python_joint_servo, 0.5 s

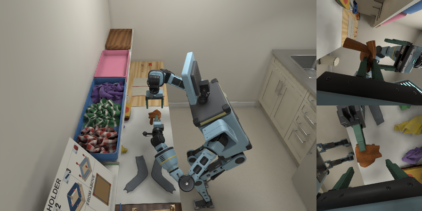R joints 142 17 -72 88 111 -109 -10, 465 -38 326, -2 8 -100, 100 -1 -2, 93. L joints 80 40 -42 119 121 -39 45, 455 17 269, 0 -100 4, -1 4 100, 14. Torso joints 316. Base. Camera 518 1239 1348, -5 -78 -62, -100 5 2
right.servo_j([2.476, 0.299, -1.254, 1.544, 1.941, -1.897, -0.180])
right.gripper.move(0.093)
left.servo_j([1.403, 0.691, -0.733, 2.074, 2.115, -0.676, 0.780])
left.gripper.move(0.014)
torso.move(0.316)
base.move(0.000, 0.000, 0.000)

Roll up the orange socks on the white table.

right.servo_j([2.533, 0.243, -1.327, 1.488, 1.957, -1.914, -0.194])
right.gripper.move(0.096)
left.servo_j([1.386, 0.679, -0.713, 2.072, 2.110, -0.689, 0.706])
left.gripper.move(0.012)
